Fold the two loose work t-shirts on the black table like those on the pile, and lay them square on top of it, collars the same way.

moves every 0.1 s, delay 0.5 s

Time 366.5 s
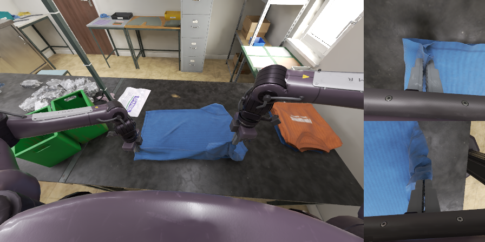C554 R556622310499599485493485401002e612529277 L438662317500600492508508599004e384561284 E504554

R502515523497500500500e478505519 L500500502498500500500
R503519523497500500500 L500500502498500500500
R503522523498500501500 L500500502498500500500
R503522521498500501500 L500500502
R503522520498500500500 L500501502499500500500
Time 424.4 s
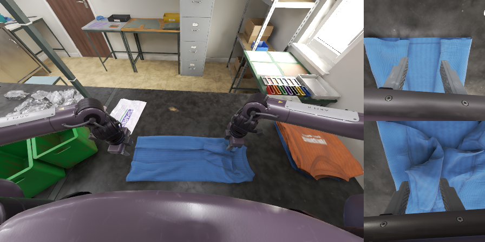C554 R559650322500600502493502400046e613555281 L433645311501600507507493599049e374552269 E504554

R500517499
R500512499
R500507499 L500499499
R501502499
hold
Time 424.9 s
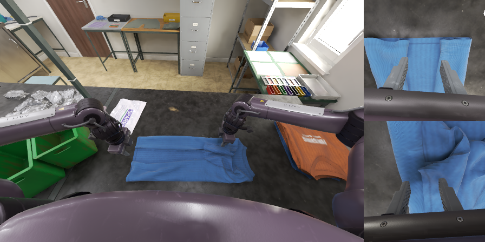C554 R556661329500600500493500400043e608559286 L433645311501600507507493599049e374552268 E504554

hold
hold
hold
R502501499
R503502498499500500500
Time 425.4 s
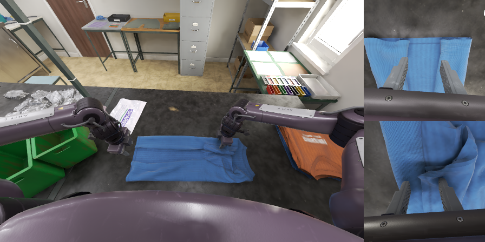C554 R556666329500600500493500400043e606561287 L433644311501600507507493599049e374552268 E504554

R503503497
R503503497
hold
hold
R501500499500500500492
R500500499500500500494
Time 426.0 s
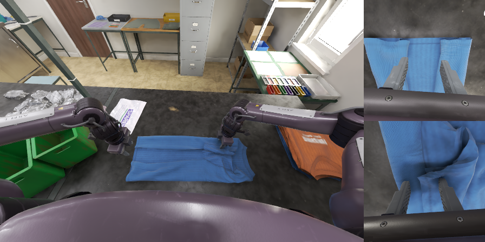C554 R557667329500600499493499400043e606561287 L433644311501600507507493599049e374552268 E504554

R500500498
hold
hold
R501500499501500500494
hold
R500499498
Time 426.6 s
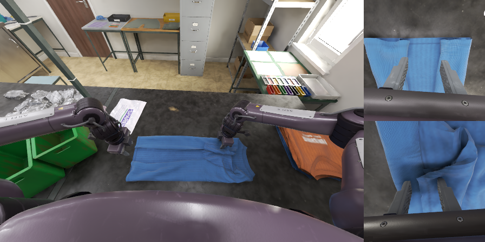C554 R558668328500600499493499400035e606561287 L433644311501600507507493599049e374552268 E504554

R500499498
hold
hold
hold
hold
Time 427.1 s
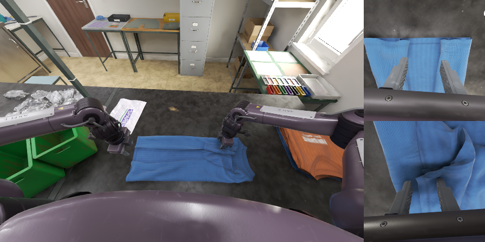C554 R558668328500600500493500400037e607561287 L433644311501600507507493599049e374552268 E504554

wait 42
R501500499500500501490
R501500498500500501490
R500500498500500500490
hold
hold
hold
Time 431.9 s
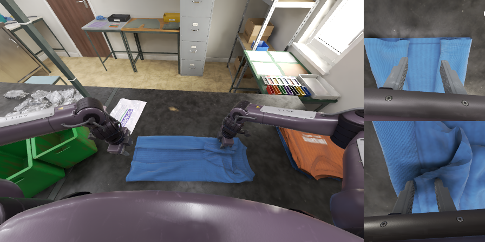C554 R558668328500600500493500400031e607561286 L433644311501600507507493599049e374552268 E504554

R501499499500500500496
hold
R501499498
hold
hold
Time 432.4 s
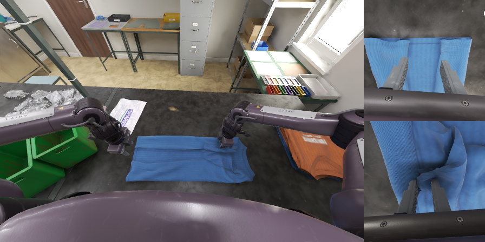C554 R557668328500600499493499400021e607561286 L433644311501600507507493599049e374552268 E504554

R500500499
R500500499500500500494
hold
R500499498
hold
hold
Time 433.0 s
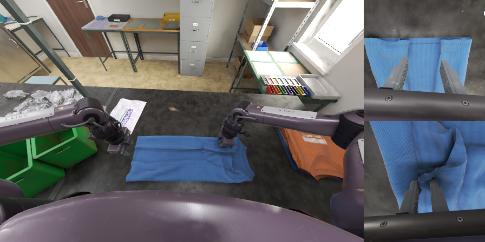C554 R558668327500600499493499400017e607561286 L433644311501600507507493599049e374552268 E504554

R501500499500500500494
R501500499500500500494
hold
hold
hold
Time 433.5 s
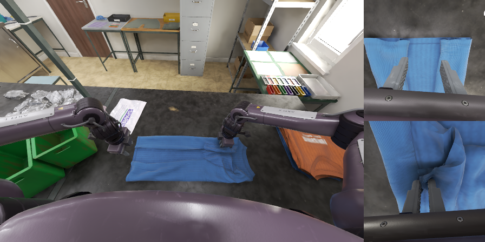C554 R557668327500600499493499400011e607561286 L433644311501600507507493599049e374552268 E504554

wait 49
R500499499
R500497498
R500494498
R501491497501500500500
R501489496503500500500
R502488494504500500500
R502489493504501500500
R502491493503500500500
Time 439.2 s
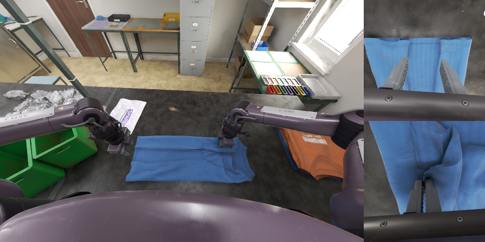C554 R557667327500600499493499400004e607561286 L433644311501600507507493599049e374552268 E504554

R501493494502500500500
R501496496
hold
hold
hold
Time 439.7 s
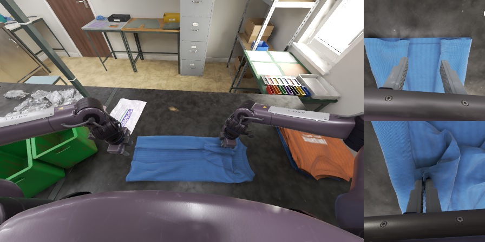C554 R558662325500600504492504400004e611559282 L433644311501600507507493599049e374552268 E504554

hold
R500497497502500500500
R501494495503500499500
R501492493503500499500
R501492491504500500500
R501492489505500500500
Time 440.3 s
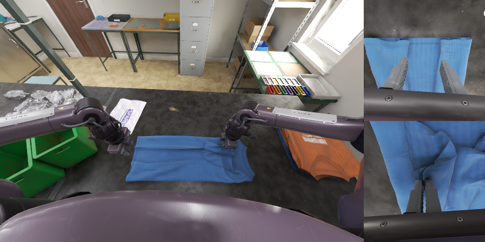C554 R558660323500600506492506400004e613558281 L433644311501600507507493599049e374552268 E504554

R502493488505500499500
R502494487505500499500
R502495486505500499500
R502496485505500500500
R502498485505500500500
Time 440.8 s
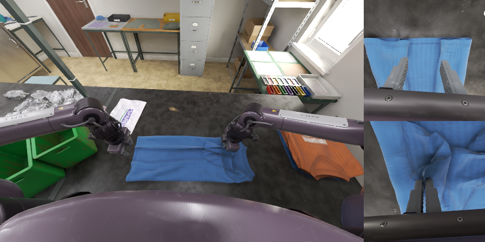C554 R559657320501599512493512401004e615557278 L433644311501600507507493599049e374552268 E504554

R502500485505500500500
R502502485505500499500e506500490
R502504485505500499500e505501490
R502505486505500500500e505501488
R503507486504500500500e506503487
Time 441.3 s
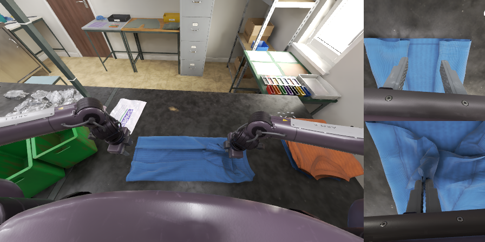C554 R559654313502598522493522403004e620557271 L433644311501600507507493599049e374552268 E504554

R503507488504500500500
R501508490505499500500
R501509492505499500500
R502507494503500500500
R501505495502500500500
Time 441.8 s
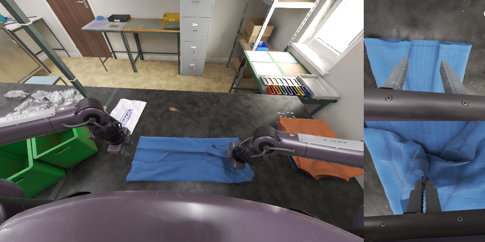C554 R560657306503595531493531405004e624558264 L433645311501600507507493599049e374552269 E504554

R500503497
hold
hold
R501499499
hold
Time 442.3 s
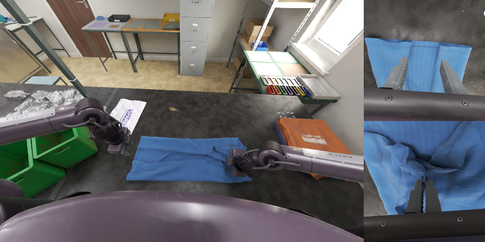C554 R561661302503593537494537407004e626560257 L433645311501600507507493599049e374552269 E504554

R500499499
R497496500
R495492502499500500500
R493488505498501500500
R492485507497501500500
R492484508497500500500
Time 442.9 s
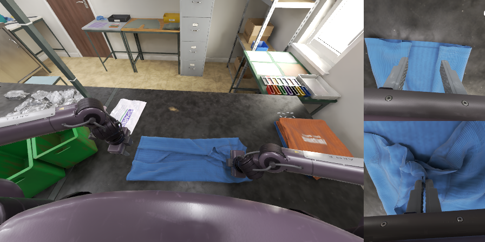C554 R561662302502593538494538408004e627560256 L433645311501600507507493599049e374552269 E504554

R492483509496500500500
R493483511496500500500
R493483512496500500500
R494484513495500500500
R495484515495500500500
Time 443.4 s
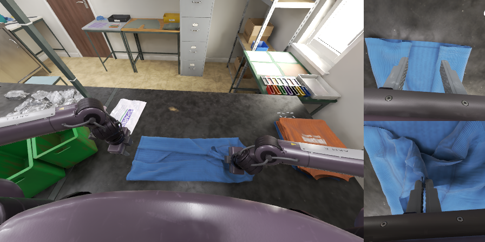C554 R558657304502594535493535407004e624559262 L433645311501600507507493599049e374552269 E504554

R496486516496500500500
R496488516496500500500e491491515
R497489517496500500500e491492514
R499490518496500500500e491492513
R499492518496500501500
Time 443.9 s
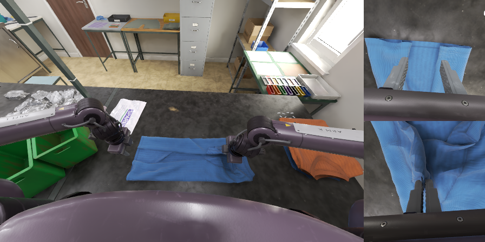C554 R554648310502596527493527404004e620556271 L433645311501600507507493599049e374552269 E504554

R500493517496500501500
R501495513497500500500
R501497509498500500500
R501498505
hold
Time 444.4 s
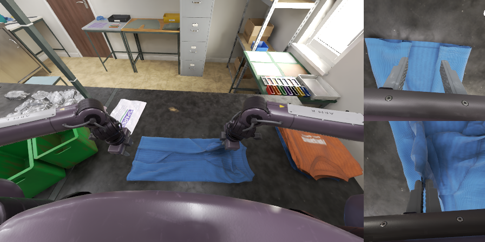C554 R553642320502598519493519402004e615552278 L433645311501600507507493599049e374552269 E504554

hold
hold
hold
hold
hold
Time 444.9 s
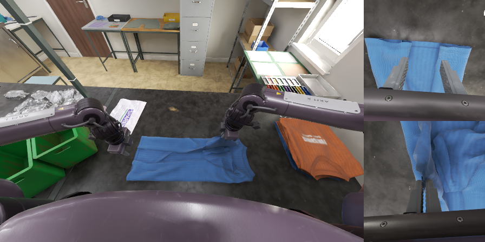C554 R553639327501599514493514401004e612550282 L433645311501600507507493599049e374552268 E504554

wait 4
R500500495501500500500
R500501491502500500500
R500503488503500500500
R500504486503500500500
R500505484504500500500
R500506483505500500500
R501508484504500500500
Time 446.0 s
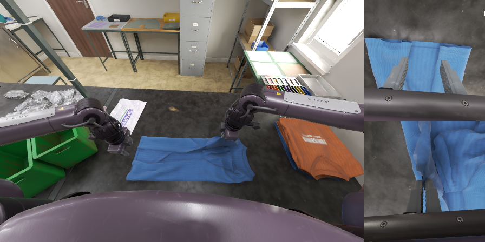C554 R553639326501599515493515401004e613550281 L433645311501600507507493599049e374552268 E504554

R501509484504500500500
R501510485504500500500
R501511485504500500500
R501513486504500499500
R501514486504500499500
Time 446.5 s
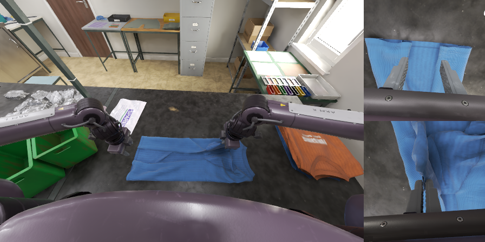C554 R552643318502597522493522403004e617553276 L433645311501600507507493599049e374552268 E504554

R501514488504500500500
R501514489504500500500
R501514490504500500500e502505495
R501515490503500500500
R501515492503500500500
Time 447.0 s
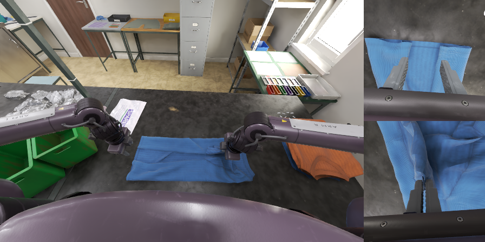C554 R553648311502596529493529404004e619556273 L433645311501600507507493599049e374552269 E504554

R501514493503500500500
R501511495503500500500
R501508496
R500504498501500500500
hold
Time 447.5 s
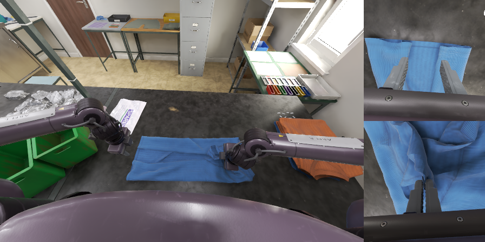C554 R553657306503594535493535407004e620560270 L433645311501600507507493599049e374552269 E504554

hold
hold
hold
R501501498
R502503498500500500509
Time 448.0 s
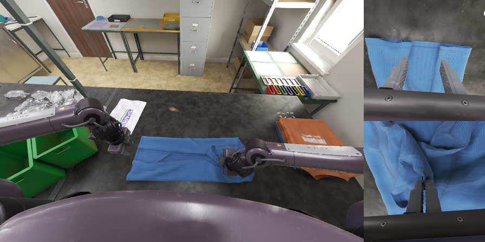C554 R553662304503592539493539408004e621563268 L433645311501600507507493599049e374552269 E504554

R501504497
R500503497500500500520
R500502497
R501501496500500500517
R502500494
R501499492
